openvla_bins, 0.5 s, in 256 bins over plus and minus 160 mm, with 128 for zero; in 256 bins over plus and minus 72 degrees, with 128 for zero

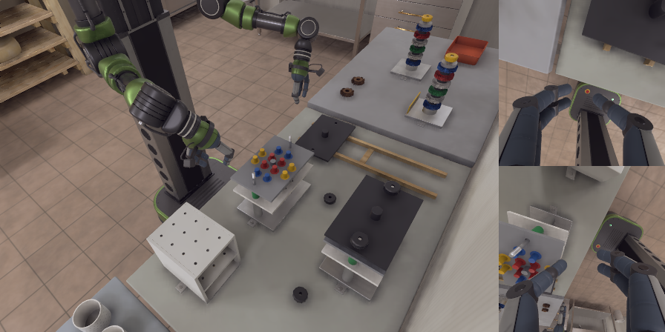R -92 -15 826, 19 48 86, -96 -8 26, 44, tips 0 -31 146, 12 30 147, -12 30 146. L 192 -267 1195, 9 68 73, -43 68 -59, 31, tips 0 25 145, 12 -23 146, -12 -23 147. Base. Camera 800, -9 -68 -73

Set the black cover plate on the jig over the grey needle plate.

127 124 129 128 128 128 90 128 128 128 128 128 128 128 128 128 127 126 129 128 128 128 63 128 128 128 128 128 128 128 128 128 149 119 128
